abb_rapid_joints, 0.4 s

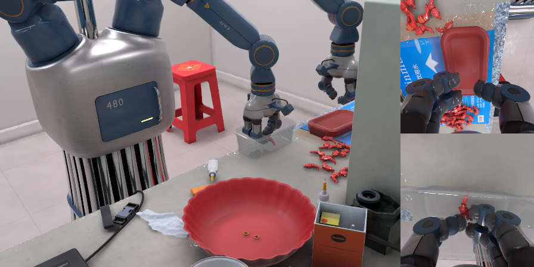R joints -43 94 -8 54 -10 47 139, 436 240 34, 0 0 -100, 2 -100 0, 0, tips 0 -12 108, 16 11 112, -15 8 110. L joints 7 67 -53 73 -137 -47 122, 490 472 90, 1 0 -100, -100 -1 -1, 16, tips 0 20 108, 15 -19 110, -15 -18 109. Torso joints 235. Camera 1147 -444 519, -74 51 -43, 59 80 -7
T_ROB_R: MoveAbsJ [-43.2,93.8,-7.6,53.9,-9.6,46.6,139.2], vmax, fine, tool0;
T_ROB_R: g_MoveTo 0.0;
T_ROB_R: Set_thumb [0.0,-12.4,107.8];
T_ROB_R: Set_index [15.9,11.3,111.6];
T_ROB_R: Set_middle [-14.9,8.2,109.8];
T_ROB_L: MoveAbsJ [7.4,66.8,-52.6,73.4,-137.4,-47.1,122.4], vmax, fine, tool0;
T_ROB_L: g_MoveTo 16.1;
T_ROB_L: Set_thumb [0.0,20.3,108.0];
T_ROB_L: Set_index [15.3,-18.7,109.9];
T_ROB_L: Set_middle [-15.4,-18.1,109.2];
Set_torso [234.5];

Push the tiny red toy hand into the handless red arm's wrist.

T_ROB_R: MoveAbsJ [-42.1,90.4,-3.2,57.9,-18.4,45.9,145.1], vmax, fine, tool0;
T_ROB_R: Set_thumb [0.0,-10.1,106.4];
T_ROB_R: Set_index [14.0,6.9,108.7];
T_ROB_R: Set_middle [-14.9,8.0,109.6];
T_ROB_L: MoveAbsJ [7.4,66.9,-52.6,73.4,-137.4,-47.1,122.4], vmax, fine, tool0;
T_ROB_L: g_MoveTo 18.0;
T_ROB_L: Set_thumb [0.0,21.3,108.1];
T_ROB_L: Set_index [15.3,-19.7,108.9];
T_ROB_L: Set_middle [-15.4,-19.1,109.2];
